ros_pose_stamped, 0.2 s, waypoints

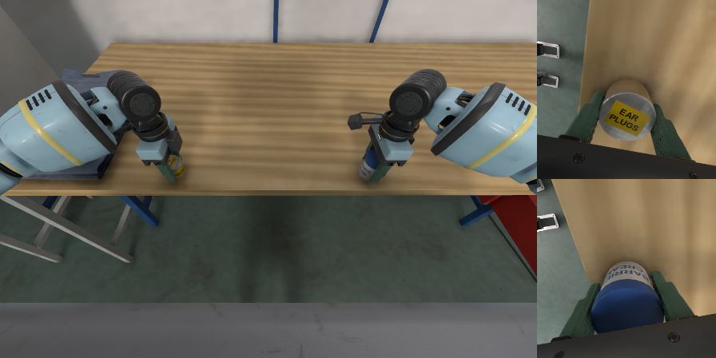R 543 -263 829, 0 1 -100, 100 1 0, 58. L 550 245 821, -1 0 -100, 100 0 -1, 52. Base. Head 0 55. Camera 195 0 1276, 57 0 -82, 0 -100 0
right_pose: {position: {x: 0.5431, y: -0.2627, z: 0.8292}, orientation: {x: -0.704, y: -0.710, z: -0.003, w: 0.004}}
right_gripper: {position: 0.0580}
left_pose: {position: {x: 0.5503, y: 0.2452, z: 0.8208}, orientation: {x: -0.708, y: -0.706, z: 0.005, w: 0.003}}
left_gripper: {position: 0.0524}
base: {forward: 0.0000, left: 0.0000, turn_left: 0.000}
head: {pan: 0.000, tilt: 0.960}

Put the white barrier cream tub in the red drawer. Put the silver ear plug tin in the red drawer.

right_pose: {position: {x: 0.5431, y: -0.2627, z: 0.8342}, orientation: {x: -0.704, y: -0.710, z: -0.003, w: 0.004}}
right_gripper: {position: 0.0546}
left_pose: {position: {x: 0.5503, y: 0.2452, z: 0.8253}, orientation: {x: -0.708, y: -0.706, z: 0.005, w: 0.004}}
left_gripper: {position: 0.0476}
base: {forward: 0.0000, left: -0.0002, turn_left: 0.000}
